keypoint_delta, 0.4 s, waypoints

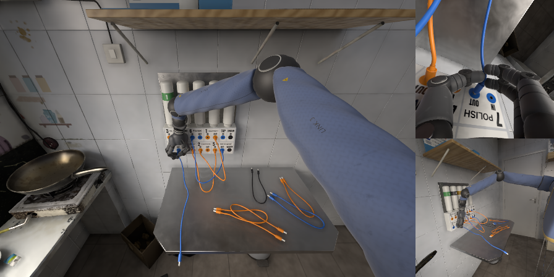R -183 573 748, -16 98 11, -89 -9 -44, 0, tips 0 -11 159, 15 7 161, -15 10 161. Base. Head 7 31. Camera 772, 0 51 86, 100 0 0

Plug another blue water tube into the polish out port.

R501499501500499501499499501t500505497i500494497m500494498 B500500500 E500500
